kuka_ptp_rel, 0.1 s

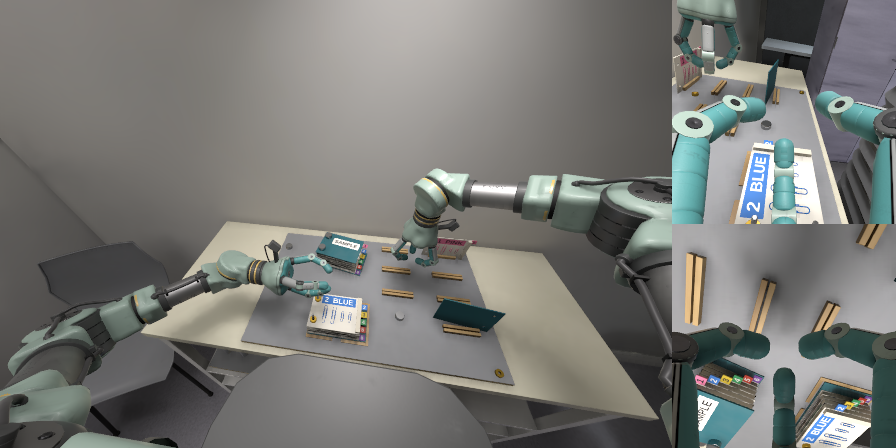R joints 97 26 -112 87 -108 84 46, 558 -142 121, 3 0 -100, -98 19 -3, 25, tips 0 -21 132, 18 10 132, -18 10 132. L joints 34 52 -56 103 -43 56 -164, 414 85 169, 0 -100 0, -77 0 64, 42, tips 0 36 147, 22 -13 147, -23 -13 147. Torso joints 367. Base. Camera 109 13 629, 74 11 -67, 15 -99 0

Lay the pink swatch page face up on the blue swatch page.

R: PTP_REL {A1 -0.22, A2 0.25, A3 -0.35, A4 -4.51, A5 1.39, A6 0.42, A7 -6.52}
R: GRIP(25.1)
L: GRIP(29.5)
L: SET_thumb({thumb_x 0.0, thumb_y -3.7, thumb_z 0.0})
L: SET_index({index_x -2.0, index_y 0.7, index_z 0.1})
L: SET_middle({middle_x 3.1, middle_y 1.7, middle_z 0.1})
